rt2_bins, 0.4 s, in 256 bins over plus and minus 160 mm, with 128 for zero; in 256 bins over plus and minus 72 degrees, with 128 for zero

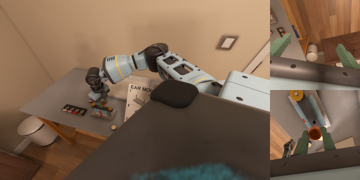R 515 -226 923, 0 -1 -100, 20 -98 1, 30. L 459 176 1281, 0 0 -100, 0 100 0, 110. Base. Head -47 44. Camera 93 -60 1429, 49 -53 -69, -74 -68 0

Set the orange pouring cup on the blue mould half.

0 128 129 126 128 128 128 189 128 128 128 128 128 128 0 128 128 128 128 128
